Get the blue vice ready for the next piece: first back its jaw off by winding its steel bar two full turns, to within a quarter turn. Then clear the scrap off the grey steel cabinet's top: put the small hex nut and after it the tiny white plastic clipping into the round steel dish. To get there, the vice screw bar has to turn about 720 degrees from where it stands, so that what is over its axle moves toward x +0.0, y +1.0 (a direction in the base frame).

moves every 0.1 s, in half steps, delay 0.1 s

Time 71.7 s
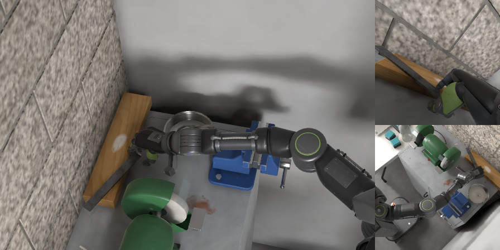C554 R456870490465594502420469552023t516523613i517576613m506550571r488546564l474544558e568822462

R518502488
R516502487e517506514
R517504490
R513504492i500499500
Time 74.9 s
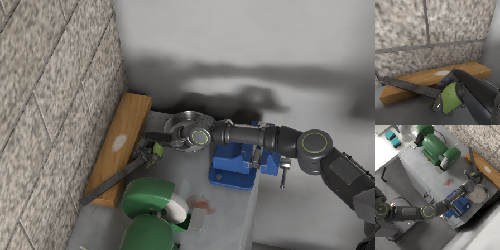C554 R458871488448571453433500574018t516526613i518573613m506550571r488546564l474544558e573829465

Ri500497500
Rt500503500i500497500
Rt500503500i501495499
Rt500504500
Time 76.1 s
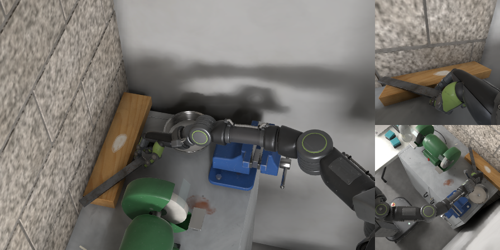C554 R458871488448571453433500574009t516532613i519567613m506549566r488546560l475544555e573829465

hold
Rt505529487m500500497r500500498l500500498
hold
Rt504522491i502478493
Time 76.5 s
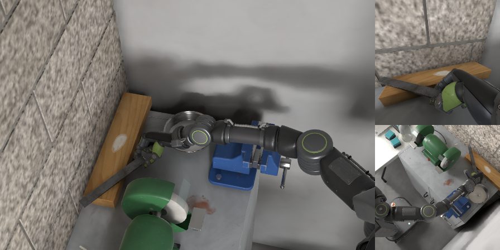C554 R458871488448571453433501575009t516533613i520568613m506550563r488546558l475544553e573829465

R503498495502500501500t501508498i500492499m500500501r500500501l500500501
Rt500499500i501500500
Rt500499500i501501500
Rt500499499i501502500
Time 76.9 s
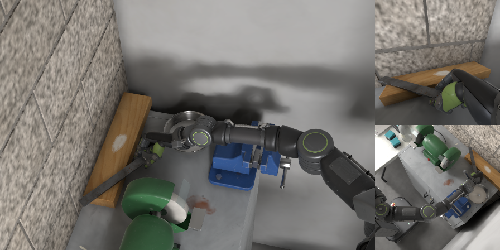C554 R458870488447571453433500575012t516530613i520568613m506550564r488546559l475544553e573828465

R499498497t500499499i500503500
Rt500495499i499507500m500500501r500500501l500500501
Rt500494500i498509500m500500504r500500502
Ri497510500m500500505r500500503l500499502
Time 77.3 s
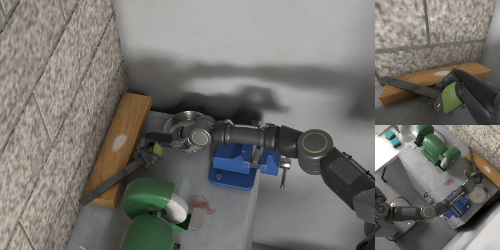C554 R458871488448571453433500575017t516526612i519571613m506549565r488546560l475544554e573829465

Rt500498501i498505500m500500505r500501503l500500501
Ri499502500r500500502l500500501
Rr500500502l500501503
hold
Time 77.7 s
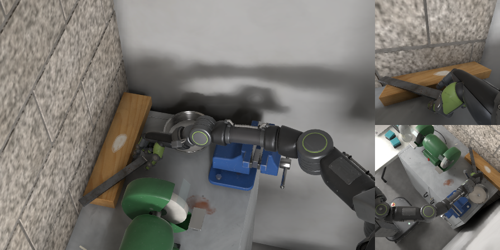C554 R458871488448571453433500574022t516524613i517576613m506549570r488546563l474544556e573829465

hold
R504498498498502499500t501501500
R503498499497506498500
R503498499493510495500
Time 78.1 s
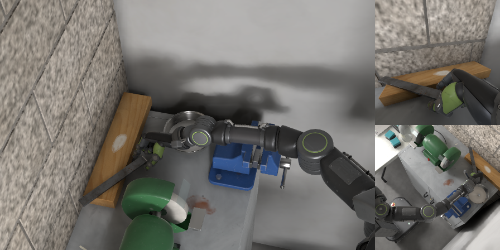C554 R458871488447571453434501576022t516525613i517576613m506549570r488546563l474544558e573828465

R503498499493510495500
R503500499495508497500
R503500499497506498500
hold
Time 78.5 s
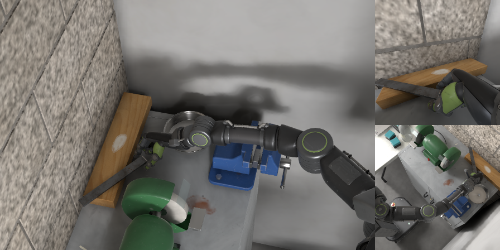C554 R458871488446570454439506579021t516525613i517576613m506549570r488546563l474544558e573827465

hold
hold
R502496494502500501500
R501494491503500502500
hold
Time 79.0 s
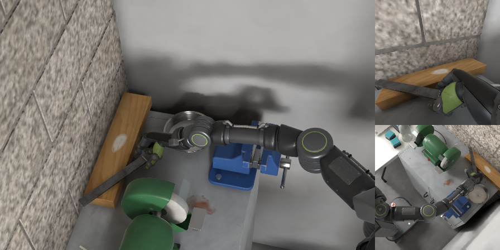C554 R458871488446570454439505579021t516525613i517576613m506549570r488546564l474544558e573827465

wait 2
Rt500503500i501497500
Rt500505500i501495500
hold
Rt500505500i500497500
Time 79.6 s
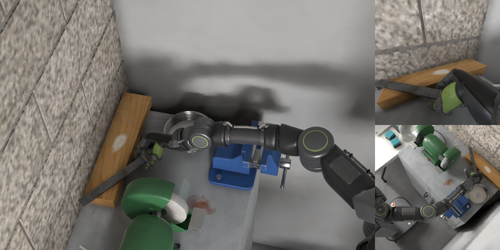C554 R458871488446570454439505579017t516528613i518572613m506549570r488546564l474544558e573826465

Rt500505500i500496500
Rt500505500i501495500
Rt499500500
Rt501511497i501491499r500500499l500500499
Rt502522491i502482496m500500498r500500498l500500498
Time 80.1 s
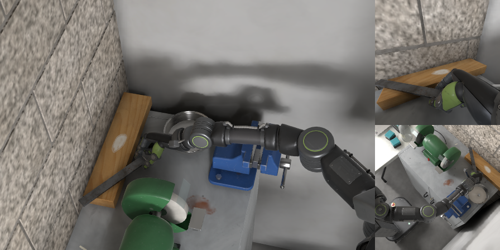C554 R458871488446570454439505579012t516530614i519568613m506549570r488546563l474544558e573826465

Rt504532485i504474492m500500497
Rr500500498l500500498
Rt505531486i505472491m500500497r500500498l500500498
Rr500500498
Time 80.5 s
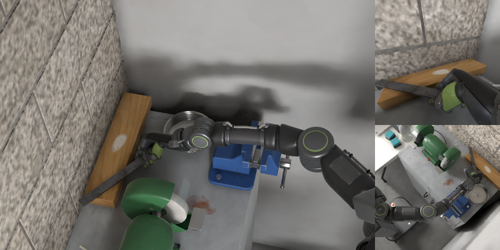C554 R458871488446570454439505579009t515533613i518567613m506549567r488546561l474544556e573826465

Rt506531486m500500497r500500498l500500498
hold
Rm500500498r500500498l500500498
Ri505474491m500500498r500500498
hold
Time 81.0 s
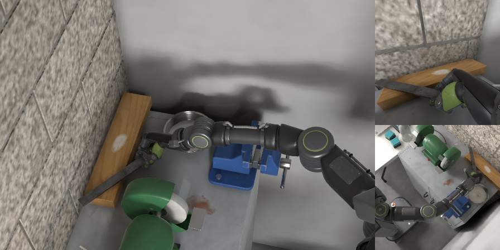C554 R458871488446570454439505579010t515532613i519566613m506550564r488546558l474544553e573826465

R502496497m500500498r500500498l500500498
R502494497
R501490498
R501486498
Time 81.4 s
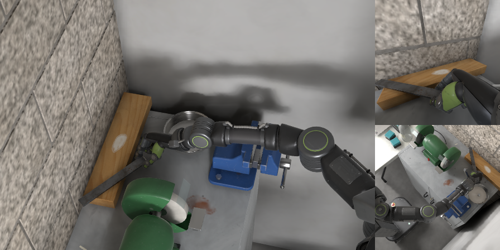C554 R458870488446571454439505579009t515532613i518567613m506550562r488546556l474544551e573826465

R502484497
hold
Rt508532485m500501499r500501499l500501500
hold
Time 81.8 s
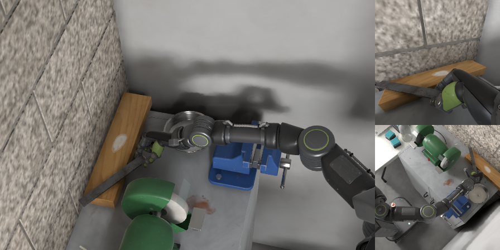C554 R458869488446571454439505579010t516532613i518567613m506550561r488547556l474545551e574825466

R501496498
hold
hold
R500496490500496500500
R495496482500494500500
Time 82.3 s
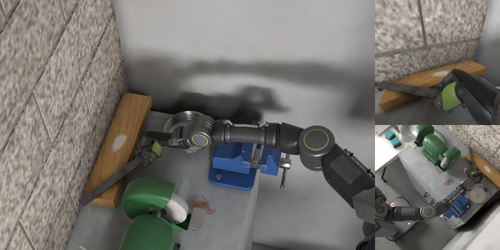C554 R458869488446571454439505579010t516532613i518567613m506551561r488547555l474545551e574826466

R491498477500492500500
R490496476502492501500
R491496474502492501500
R493496476500492500500
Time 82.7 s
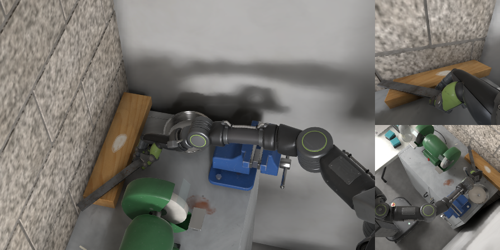C554 R456869484448571452435504576010t516532613i518567613m506551561r488547555l474545551e572826464

R493498476500492500500
R491498477500492500500e491512492
R491498474500492500500
R491498477500492500500
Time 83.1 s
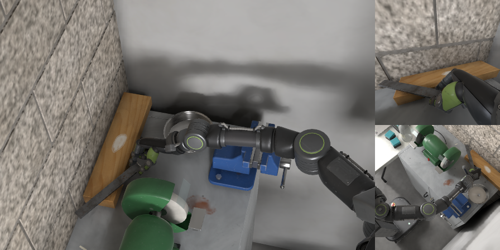C554 R455869480451571449431504572010t517532614i518567613m506551561r488547555l474545551e570828463

R493496478500492500500
R493496478500492500500
R496496485
hold
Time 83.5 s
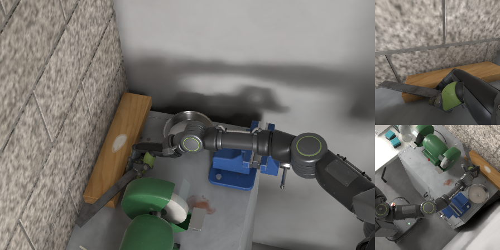C554 R453869476454571447428504569010t517532614i518567613m506551561r488547555l474545551e568828461

hold
hold
R500498490499498502500
R497498483499494502500
R494498477500492500500
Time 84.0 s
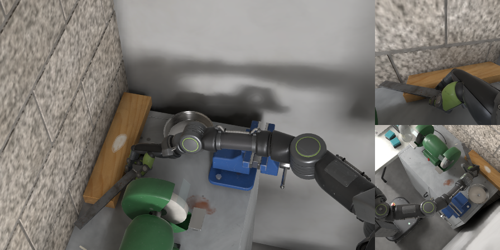C554 R453869475454570446427504568010t517532614i518567613m506551561r488547555l474545551e568829461

R493498478501492498500
R495498479500492500500
R495498479500492500500
R493498478500492500500
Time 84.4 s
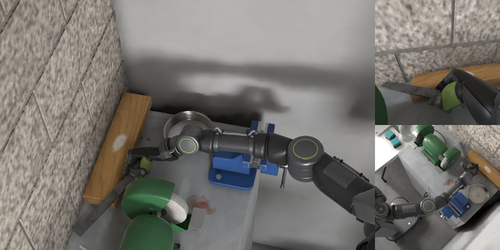C554 R451868471457570444423504564010t517532614i518567613m506551561r488547555l474545551e566829459

R494498477500492500500
R494500477500492500500
R494498477500492500500
R493498478500492500500
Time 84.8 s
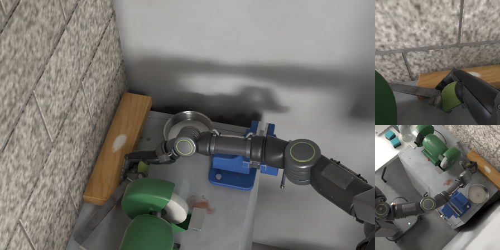C554 R450869467460570442420504560010t517532614i518567613m506551561r488547555l474545551e563830457

R495498479500492500500
R497500486
hold
hold
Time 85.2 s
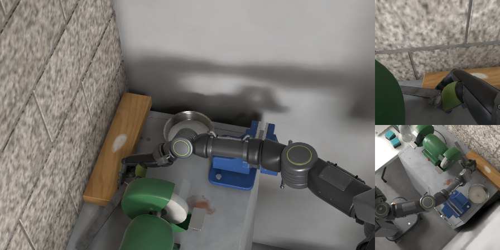C554 R448868464462570440418504557010t517532614i518567613m506551561r488547555l474545551e562830456

hold
R501490498
R501484498
R501478498
R503476499500502500500
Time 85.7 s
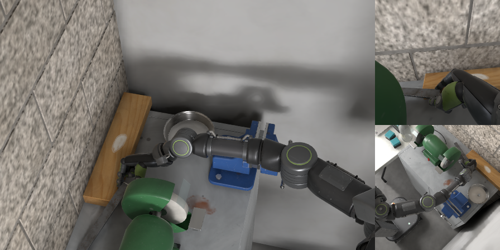C554 R448867465462571440418504557010t517532614i518567613m506551561r488547555l474545551e562829456

R504472498
R504472498
R504474498503502499500
R509478501507504497500
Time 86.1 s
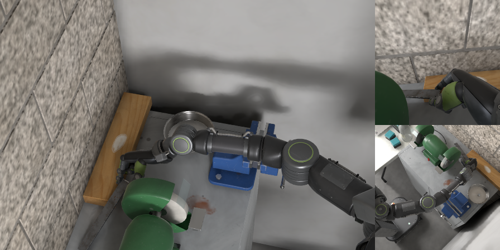C554 R448863465462571440418504557010t517532614i518567613m506551561r488547555l474545551e563827457

R511478502508504496500
R513478502509504494500
R514480505508506496500
R517484504508506496500
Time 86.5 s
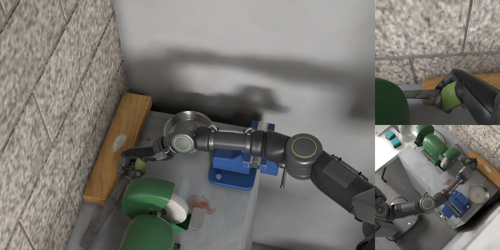C554 R450860466463575445420504560010t517532614i518567613m506551561r488547555l474545551e565823459

R520488506505506496500e518494517
R520490506505506496500
R519490508504508498500
R517492504504506498500
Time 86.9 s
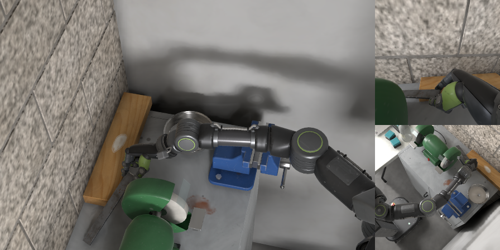C554 R453858467463578449423504563010t517532614i518567613m506551561r488547555l474545551e568822462

R512492503
hold
hold
hold
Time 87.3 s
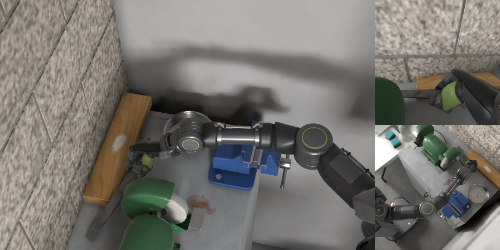C554 R455857468462579452424504565010t517532614i518567613m506551561r488547555l474545551e570820463

hold
R508492491504506498500
R513490487505510496500
R520484485506514495500
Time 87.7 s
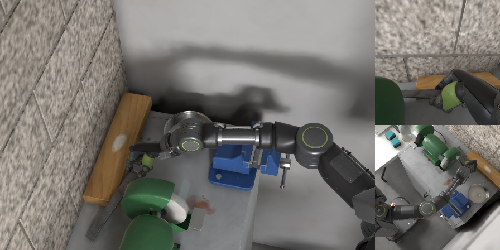C554 R455857468462580453426504567010t517532614i518567613m506551561r488547555l474545551e570820463

R525484488505516496500
R527486496505514496500
R525490502504508498500
R524494511
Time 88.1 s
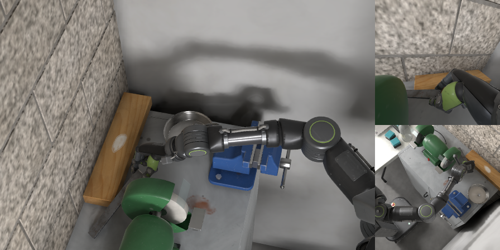C554 R460855467460583460433503574010t517532614i518567613m506551561r488547555l474545551e575816466

R521496515
R524496519501500498500
R524496519
R524494519
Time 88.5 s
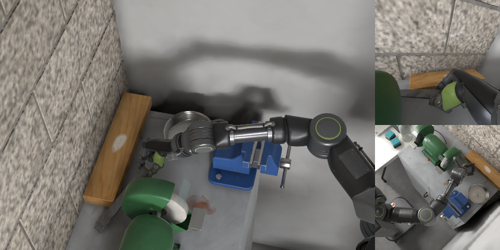C554 R464855471461583461433503574010t517532614i518567613m506551561r488547555l474545551e579815468

R524496519
R524496519
R524496519
R522496517501500498500
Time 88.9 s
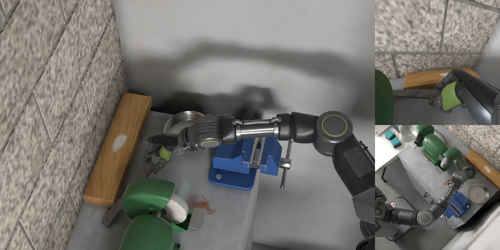C554 R468855475461583461433503574010t517532614i518567613m506551561r488547555l474545551e583816470

R524496519
R524496519
R524496519502500501500
R522494517
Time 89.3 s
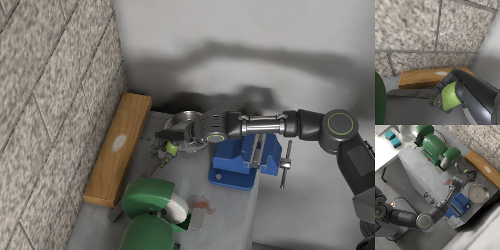C554 R472855479461584461433503574010t517532614i518567613m506551561r488547555l474545551e587816471

R524496519
R524496519501500498500
R524496519
R521494519
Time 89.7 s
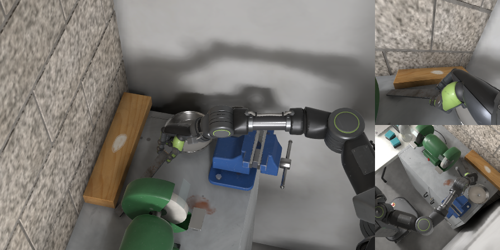C554 R477854483462584462433503574010t517532614i518567613m506551561r488547555l474545551e590816473

R523496520
R522496517
R520496516
R513496509
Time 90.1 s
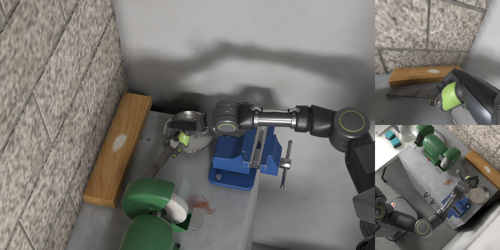C554 R480854487462584462433503574010t517532614i518567613m506551561r488547555l474545551e594817473

R508496503
hold
hold
R498496506501496498500
R493494514504490498500
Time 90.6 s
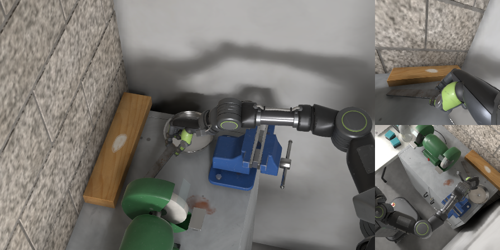C554 R481854487462584462433503574010t517532614i518567613m506551561r488547555l474545551e594817474

R490494522504486498500
R487494523504484498500
R488494525502484497500
R488490525504484498500
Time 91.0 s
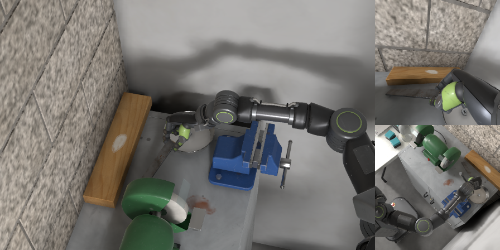C554 R479854492467586461427503568010t517532614i518567613m506551561r488547555l474545551e588817472

R489492527504484498500
R492492526503486499500
R496494524503488499500
R504492522504492501500
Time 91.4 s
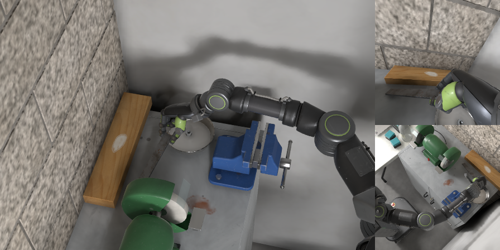C554 R477853497473587459420503560010t517532614i518567613m506551561r488547555l474545551e581817469

R511494522
R516494523503500499500
R519494522
R519494522501500498500
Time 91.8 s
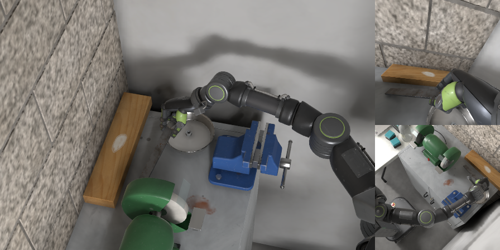C554 R478852501474588460418502558010t517532614i518567613m506551561r488547555l474545551e580817469

R519494522503500499500
R519494522
R519494522503500499500
R519494522501500498500
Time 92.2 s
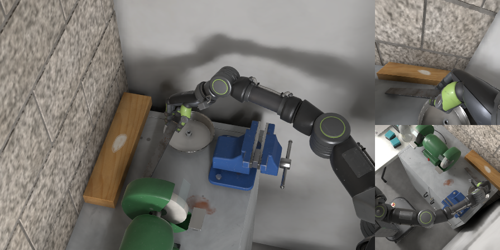C554 R482852507474588461418502558010t517532614i518567613m506551561r488547555l474545551e581817469

R519494522502500497500
R520494521
R519494522503500499500
R519494522503500499500
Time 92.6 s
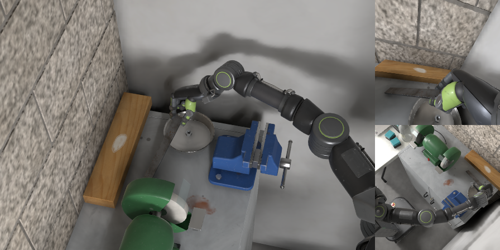C554 R485852511476589462418503558010t517532614i518567613m506551561r488547555l474545551e580817469

R517496521503500499500
R517494521503500499500
R518494520503500499500
R518494520
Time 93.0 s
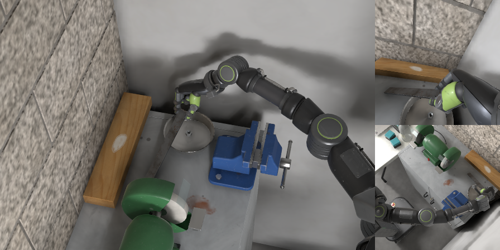C554 R487851516476590463418502558010t517532614i518567613m506551561r488547555l474545551e578817468

R512496511501500498500
hold
hold
hold
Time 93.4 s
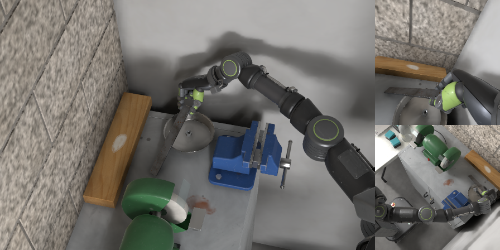C554 R490851519477590464418502558010t517532614i518567613m506551561r488547555l474545551e576817467

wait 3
R503496495
hold
R503496495
hold
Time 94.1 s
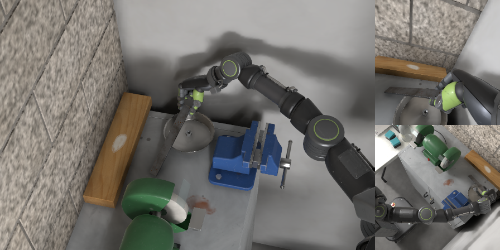C554 R490851519477590464418502558010t517532614i518567613m506551561r488547555l474545551e577817467

hold
R496498485499500502500
R490500476498500503500
R484502467496500502500
